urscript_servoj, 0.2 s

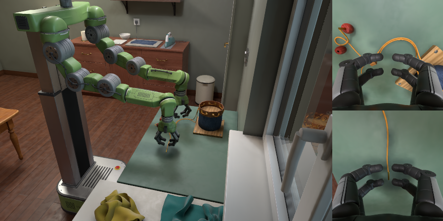R joints 1 29 46 12 33 -104 29, 639 -206 828, 0 0 -100, 100 6 0, 16, tips 19 -17 131, 18 16 130, -18 16 131, -18 -16 130. L joints -15 45 18 31 37 -113 -96, 656 46 855, 1 -1 -100, 84 54 0, 17, tips 19 16 131, 18 -17 131, -18 -16 130, -18 16 130. Torso joints 708. Base. Camera 902 -1251 1638, -22 84 -49, 97 25 0
servoj([0.0132, 0.5041, 0.7962, 0.2096, 0.5689, -1.8211, 0.5016]) # right
rq_move(222) # right
set_thumb([0.019, -0.017, 0.131]) # right
set_index([0.018, 0.016, 0.130]) # right
set_middle([-0.018, 0.016, 0.131]) # right
set_ring([-0.018, -0.016, 0.130]) # right
servoj([-0.2567, 0.7781, 0.3098, 0.5381, 0.6504, -1.9728, -1.6686]) # left
rq_move(221) # left
set_thumb([0.019, 0.016, 0.131]) # left
set_index([0.018, -0.017, 0.131]) # left
set_middle([-0.018, -0.016, 0.130]) # left
set_ring([-0.018, 0.016, 0.130]) # left
set_torso([0.708])
set_base([0.000, 0.000, 0.0000])

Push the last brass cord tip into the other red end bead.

servoj([0.0131, 0.4974, 0.8027, 0.2116, 0.5696, -1.8224, 0.5014]) # right
rq_move(221) # right
set_thumb([0.019, -0.016, 0.130]) # right
set_index([0.018, 0.017, 0.130]) # right
set_middle([-0.018, 0.017, 0.130]) # right
rq_move(222) # left
set_ring([-0.018, 0.015, 0.130]) # left
set_base([0.000, 0.000, 0.0001])
